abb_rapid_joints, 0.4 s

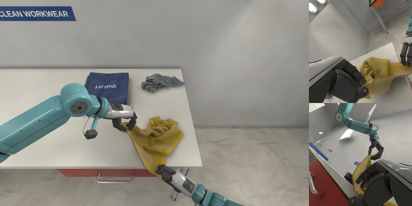R joints 12 32 -68 77 24 40 0, 333 -30 804, 47 67 -58, 33 47 82, 34, tips 15 23 124, 21 71 126, 4 71 126. L joints 48 41 -54 113 60 -66 -2, 441 105 984, 3 0 -100, -51 86 -2, 4, tips 15 -39 123, 21 -57 125, 4 -58 124. Torso joints 388. Base. Head 0 46. Camera 123 0 1446, 70 0 -72, 0 -100 0
T_ROB_R: MoveAbsJ [12.1,32.2,-68.3,77.0,24.4,39.8,-0.2], vmax, fine, tool0;
T_ROB_R: g_MoveTo 33.9;
T_ROB_R: Set_thumb [14.8,22.5,124.5];
T_ROB_R: Set_index [21.3,71.5,125.6];
T_ROB_R: Set_middle [3.9,71.4,125.6];
T_ROB_L: MoveAbsJ [48.2,40.8,-53.9,112.8,59.9,-66.0,-2.2], vmax, fine, tool0;
T_ROB_L: g_MoveTo 3.7;
T_ROB_L: Set_thumb [15.4,-38.8,122.6];
T_ROB_L: Set_index [21.1,-56.8,124.6];
T_ROB_L: Set_middle [4.3,-58.2,124.3];
Set_torso [388.2];
Set_base [0.0,0.0,0.0];
Set_head [0.1,45.8];

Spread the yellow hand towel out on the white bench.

T_ROB_R: MoveAbsJ [13.5,30.0,-68.4,75.4,24.3,38.7,0.1], vmax, fine, tool0;
T_ROB_R: g_MoveTo 34.2;
T_ROB_R: Set_thumb [15.0,23.0,124.5];
T_ROB_R: Set_index [21.2,71.5,125.5];
T_ROB_R: Set_middle [3.9,71.5,125.5];
T_ROB_L: g_MoveTo 0.0;
T_ROB_L: Set_thumb [16.4,-44.5,120.7];
T_ROB_L: Set_index [20.7,-51.8,122.7];
T_ROB_L: Set_middle [4.3,-57.3,124.2];
Set_base [0.1,0.2,0.0];
